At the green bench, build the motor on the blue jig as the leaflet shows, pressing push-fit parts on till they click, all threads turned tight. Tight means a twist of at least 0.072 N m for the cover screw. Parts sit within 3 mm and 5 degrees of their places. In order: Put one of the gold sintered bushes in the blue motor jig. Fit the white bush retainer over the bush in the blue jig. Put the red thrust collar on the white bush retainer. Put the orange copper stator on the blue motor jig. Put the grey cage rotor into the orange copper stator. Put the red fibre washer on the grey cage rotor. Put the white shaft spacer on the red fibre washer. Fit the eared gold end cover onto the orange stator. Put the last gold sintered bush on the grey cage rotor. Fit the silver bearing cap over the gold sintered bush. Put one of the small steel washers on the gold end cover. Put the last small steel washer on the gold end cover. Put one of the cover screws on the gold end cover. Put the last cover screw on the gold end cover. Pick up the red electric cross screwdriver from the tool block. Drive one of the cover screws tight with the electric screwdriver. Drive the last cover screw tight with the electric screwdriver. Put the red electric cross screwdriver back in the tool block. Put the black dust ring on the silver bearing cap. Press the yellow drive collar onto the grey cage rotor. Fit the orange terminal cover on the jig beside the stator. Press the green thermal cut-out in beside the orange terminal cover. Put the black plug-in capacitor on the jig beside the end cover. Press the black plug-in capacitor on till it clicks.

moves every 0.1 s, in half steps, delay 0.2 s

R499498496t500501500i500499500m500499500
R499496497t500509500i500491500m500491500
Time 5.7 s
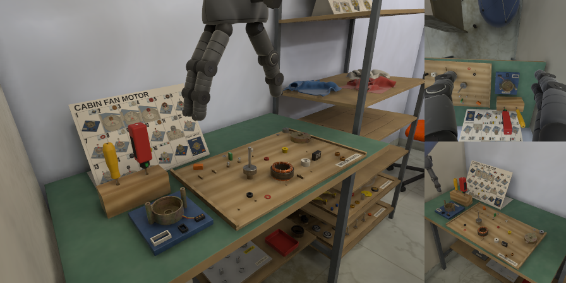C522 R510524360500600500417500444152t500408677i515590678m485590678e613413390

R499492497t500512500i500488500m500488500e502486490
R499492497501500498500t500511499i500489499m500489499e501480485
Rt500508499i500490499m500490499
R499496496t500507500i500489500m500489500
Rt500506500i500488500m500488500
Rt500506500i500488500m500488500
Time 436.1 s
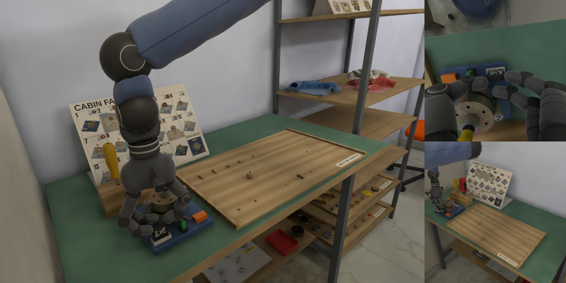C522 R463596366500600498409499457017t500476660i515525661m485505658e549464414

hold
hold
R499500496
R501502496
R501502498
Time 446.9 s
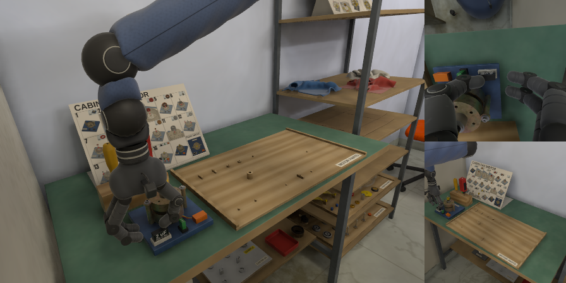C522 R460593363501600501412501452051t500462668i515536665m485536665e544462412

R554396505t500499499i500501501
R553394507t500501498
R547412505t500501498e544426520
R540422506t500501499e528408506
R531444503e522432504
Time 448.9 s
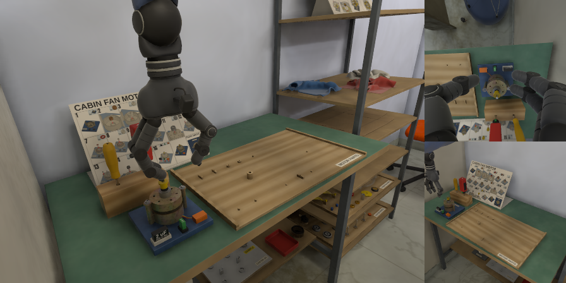C522 R479559365500600500412500452060t500458668i515541669m485541669e562432420

done
